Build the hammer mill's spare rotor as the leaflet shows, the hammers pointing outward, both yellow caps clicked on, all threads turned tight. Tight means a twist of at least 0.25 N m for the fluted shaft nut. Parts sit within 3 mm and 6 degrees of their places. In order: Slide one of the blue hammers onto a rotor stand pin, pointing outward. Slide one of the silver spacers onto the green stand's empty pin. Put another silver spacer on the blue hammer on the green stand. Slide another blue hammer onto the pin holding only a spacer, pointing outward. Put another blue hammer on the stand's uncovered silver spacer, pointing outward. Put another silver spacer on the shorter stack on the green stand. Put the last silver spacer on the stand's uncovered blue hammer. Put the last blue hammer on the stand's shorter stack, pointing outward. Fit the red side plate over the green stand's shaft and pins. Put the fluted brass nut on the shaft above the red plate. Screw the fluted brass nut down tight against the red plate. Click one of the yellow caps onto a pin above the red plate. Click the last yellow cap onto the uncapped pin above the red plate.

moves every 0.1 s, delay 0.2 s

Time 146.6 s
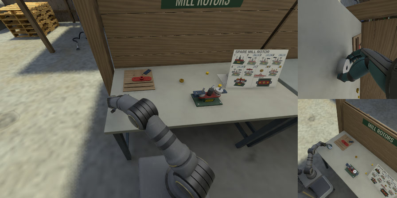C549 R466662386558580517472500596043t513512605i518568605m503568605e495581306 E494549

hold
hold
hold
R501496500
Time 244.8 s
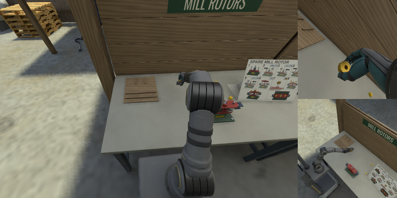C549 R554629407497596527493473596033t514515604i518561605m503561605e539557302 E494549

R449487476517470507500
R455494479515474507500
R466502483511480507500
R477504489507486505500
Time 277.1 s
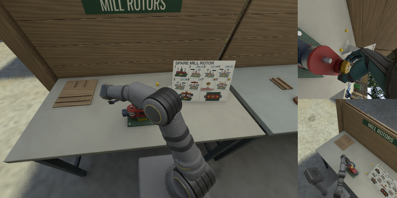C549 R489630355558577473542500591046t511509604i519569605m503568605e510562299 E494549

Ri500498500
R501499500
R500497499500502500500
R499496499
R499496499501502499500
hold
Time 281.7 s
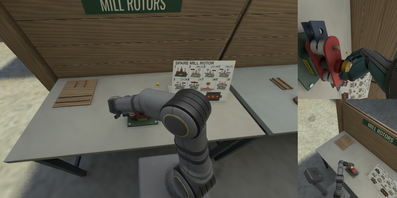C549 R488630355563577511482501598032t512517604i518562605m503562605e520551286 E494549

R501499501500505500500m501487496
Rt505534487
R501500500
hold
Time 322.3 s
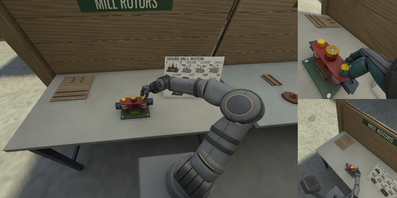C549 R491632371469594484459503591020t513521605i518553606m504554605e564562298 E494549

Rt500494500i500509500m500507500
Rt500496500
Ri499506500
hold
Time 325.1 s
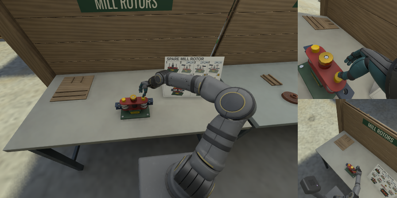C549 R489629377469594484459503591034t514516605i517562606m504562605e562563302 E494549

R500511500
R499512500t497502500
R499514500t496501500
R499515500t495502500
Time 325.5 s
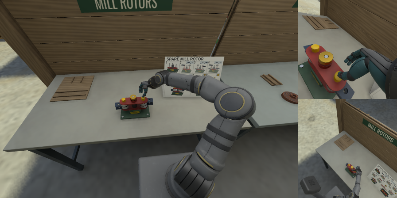C549 R489629377469594483459503591033t515516604i517562606m504562605e562563303 E494549

R498516500t494502500
R498518500
R499501501500500500500t492502501
hold
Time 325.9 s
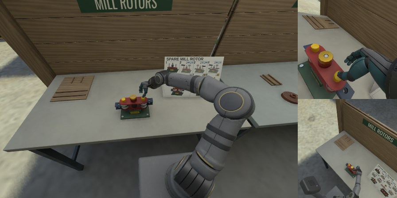C549 R489629377469594483459503591034t516516604i517562606m504562605e562564304 E494549

R498501501t491502501
hold
Rt493503499
hold
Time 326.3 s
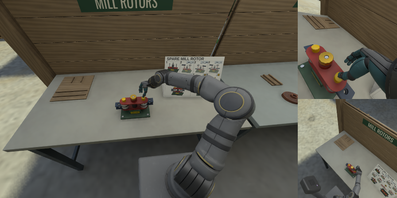C549 R489629377470594482459504591034t513516605i517562606m504562605e562563303 E494549

R501503500
R503501496
R505500492501500500500t495503499
R507501487
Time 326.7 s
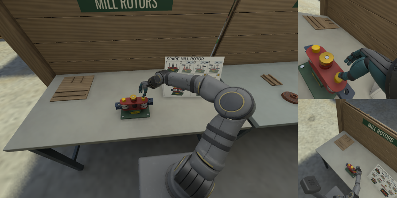C549 R489629376469594482459504591034t512516605i517562606m504562605e562563303 E494549

R507504484
R505506488t499498500
R503505493t504497501
hold
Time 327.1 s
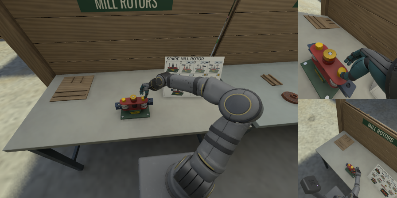C549 R491629372470594483459503591030t508519604i517562606m504562605e563561299 E494549

R501502500t504498501
Rt502499500
hold
hold
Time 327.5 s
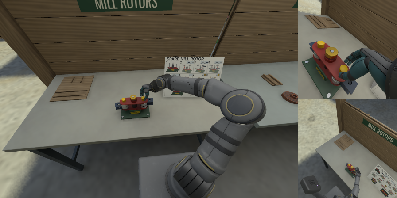C549 R491630371470594483459503591033t512516605i517562606m504562605e564561298 E494549

R500502500t501506500i500495500m500496500
R500504500i500494500m500495500
R499505500i500494500m500495500
R499504500t500505500i500493500m500495500
R500502500501500501500t500500499i500493500m500495500
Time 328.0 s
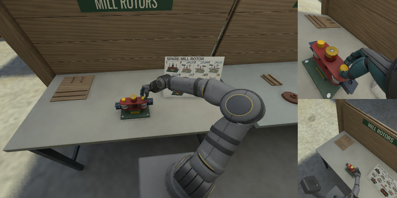C549 R491631371470594483459503591025t513520605i517558606m504559605e564561298 E494549

Ri500493500m500495500
Ri500498500m500495500
Ri500497499m500499500
Rt500506499i500494498m500499499
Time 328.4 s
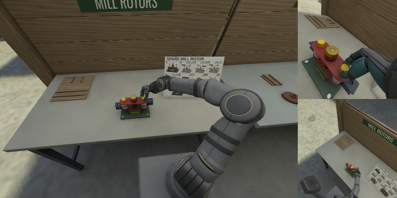C549 R491632371469594484459502591020t513520604i518552606m504553606e564561298 E494549

Rt500510498i500491497m500498498
hold
Rm500497499
hold
Rt500509498
hold
Rt501510498
hold
Ri499491497
R500498500m500497499
R500497500t500510498
hold
Rt501511498
R501498500t501512497i499490497
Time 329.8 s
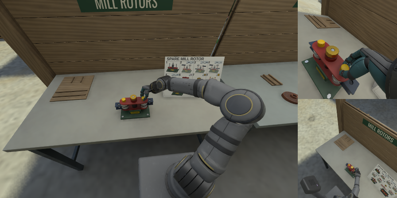C549 R491632371469594484459502591018t513522604i518551606m504553605e564561298 E494549

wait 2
Rt501506499i500495498m500498499
Rt500499500i500500499m500499500
Ri500501500m500501500
Rt500498500i500501500m500502500
Rt500498500i500502500m500503500
Rt500497500i500503500m500503500
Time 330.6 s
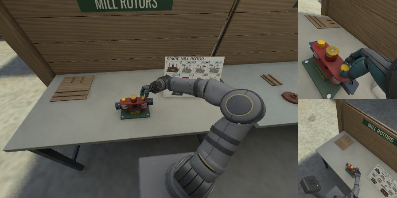C549 R491632371469594484459502591020t513520605i518553606m503554606e564561298 E494549

Rt500494500i500511499m500507500
Rt500496500i500509500
Rt500499500
Ri499501500m500502500
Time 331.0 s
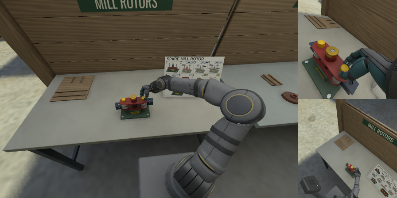C549 R491631371469594484459502591030t513516605i518559606m503559606e564561298 E494549

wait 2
R500496500t500496500i500504500m500505500
R501491500t500490500i500510500m500510500
R502482496t500491500
R505474490
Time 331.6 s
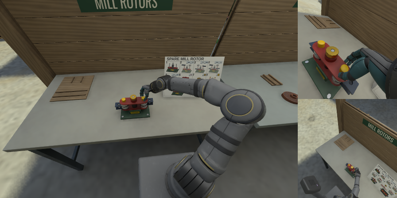C549 R491631371469594484459502591037t513515605i517564606m503564606e564561298 E494549

R510467477
R515464465
R520464455e521492450
R521466452
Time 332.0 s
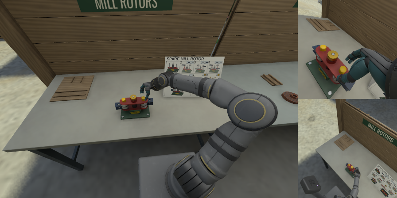C549 R493622366469594484459502591052t513507605i517572606m503572605e566558292 E494549

R518472459
R514480469
R508488482
R504494491
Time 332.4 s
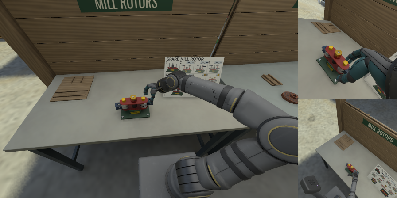C549 R499611352469594485460501591052t513507605i517572606m503572605e573557275 E494549

hold
R501499500499500500500
hold
hold
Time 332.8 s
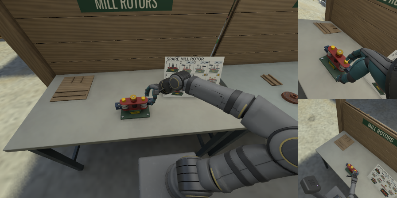C549 R501609348469594484459502591052t513507605i517572606m503572605e575558270 E494549

hold
hold
hold
R500501501
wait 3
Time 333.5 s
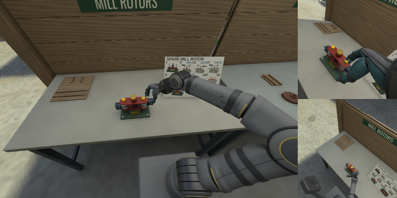C549 R501609348469594484459502591052t513507605i517572606m503572605e575558271 E494549

hold
hold
hold
hold
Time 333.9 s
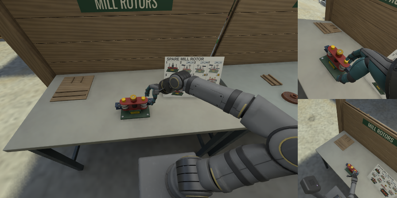C549 R501609348469594484459502591052t513507605i517572606m503572605e575558271 E494549

hold
hold
hold
hold
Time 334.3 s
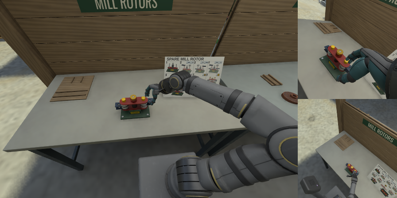C549 R501609348469594484459502591052t513507605i517572606m503572605e575558271 E494549

done
